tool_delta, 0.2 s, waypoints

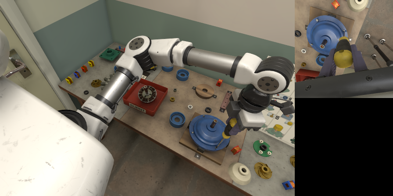R 270 474 268, -1 100 0, -4 0 -100, 30. Base. Camera 1499, 0 77 63, 100 1 0

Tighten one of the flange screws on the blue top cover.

R500498503499499561490 B500500500
